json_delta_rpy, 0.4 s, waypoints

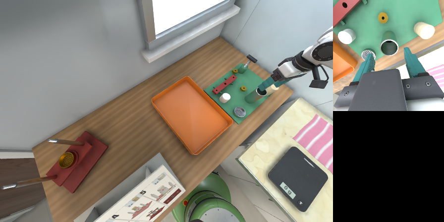R 632 -349 149, 0 1 -100, -5 -100 -1, 68. Base. Head -17 69. Camera 495 178 570, 35 -11 -93, -30 -96 0

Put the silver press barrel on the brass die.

{"arm": {"position": {"x": -1.6, "y": -1.5, "z": -56.4}, "rotation": {"roll": -0.2, "pitch": 0.1, "yaw": 0.0}}, "base": {"forward": 0.2, "left": -0.1, "turn_left": 0.0}, "head": {"pan": 0.0, "tilt": -0.1}}
